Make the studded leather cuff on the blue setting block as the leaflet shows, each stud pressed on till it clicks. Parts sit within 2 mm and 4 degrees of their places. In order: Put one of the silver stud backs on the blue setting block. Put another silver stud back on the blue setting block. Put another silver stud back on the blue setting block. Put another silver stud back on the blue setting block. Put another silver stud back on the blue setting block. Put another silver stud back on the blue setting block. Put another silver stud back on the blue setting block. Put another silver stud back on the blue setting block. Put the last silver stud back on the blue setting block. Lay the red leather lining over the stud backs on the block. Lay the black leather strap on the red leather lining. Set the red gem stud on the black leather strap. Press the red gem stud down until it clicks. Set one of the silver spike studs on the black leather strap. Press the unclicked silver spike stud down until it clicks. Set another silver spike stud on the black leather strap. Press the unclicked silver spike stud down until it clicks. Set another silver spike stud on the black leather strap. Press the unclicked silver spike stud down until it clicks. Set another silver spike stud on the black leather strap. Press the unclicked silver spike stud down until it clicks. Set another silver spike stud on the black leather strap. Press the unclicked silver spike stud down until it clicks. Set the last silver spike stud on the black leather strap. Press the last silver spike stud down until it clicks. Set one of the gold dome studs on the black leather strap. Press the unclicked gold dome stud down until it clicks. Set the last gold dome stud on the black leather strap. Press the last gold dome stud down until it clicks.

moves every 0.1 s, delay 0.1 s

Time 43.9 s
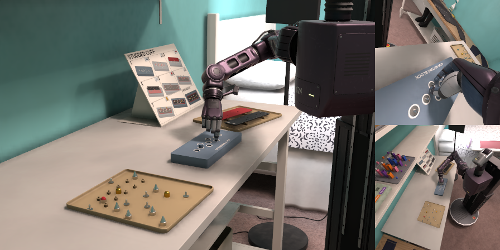C516 R521605595499600500496500400008t512525604i513554605m505537562r492534555l482533550e575539646

R497487487
R494489475
R490493462
R488496453t500501500i500499500
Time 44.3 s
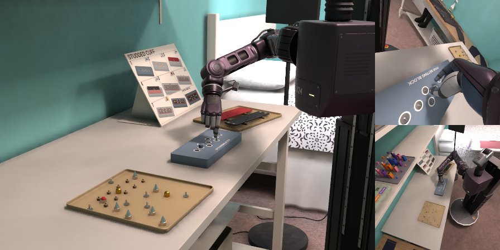C516 R520601588499600500496500400008t512525604i513554605m505537562r492534555l482533550e568537646

R487498448
R487499447i500499500
R487500446
R488500446499500500500
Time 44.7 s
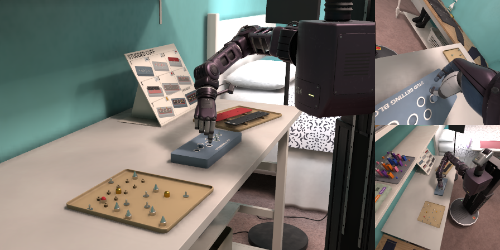C516 R514600570500600501496501400007t512526604i513553605m505537562r492534555l482533550e550535643

R488499446
R487499446
R487500446
R487500447t500501500i500499500
